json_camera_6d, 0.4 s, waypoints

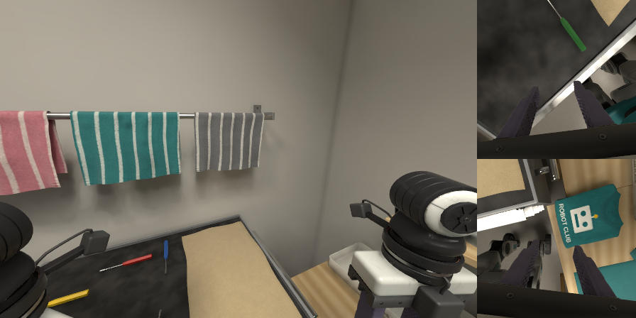R 235 300 259, 0 97 26, 100 -1 2, 60. L -230 321 197, 0 96 26, 97 6 -23, 60. Base. Head -8 15. Camera 1420, 0 -97 -26
{"right": {"position": [0.235, 0.300, 0.259], "rotation": [-0.018, -0.262, 0.965, 1.000, -0.007, 0.017], "gripper": 0.060}, "left": {"position": [-0.230, 0.321, 0.197], "rotation": [0.240, -0.256, 0.936, 0.971, 0.064, -0.231], "gripper": 0.060}, "base": [0.000, 0.000, 0.000], "head": [-0.139, 0.264]}

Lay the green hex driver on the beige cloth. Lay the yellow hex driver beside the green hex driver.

{"right": {"position": [0.236, 0.301, 0.259], "rotation": [-0.018, -0.262, 0.965, 1.000, -0.006, 0.017], "gripper": 0.060}, "left": {"position": [-0.229, 0.321, 0.197], "rotation": [0.240, -0.256, 0.936, 0.971, 0.065, -0.231], "gripper": 0.060}, "base": [0.009, 0.000, 0.050], "head": [-0.137, 0.264]}
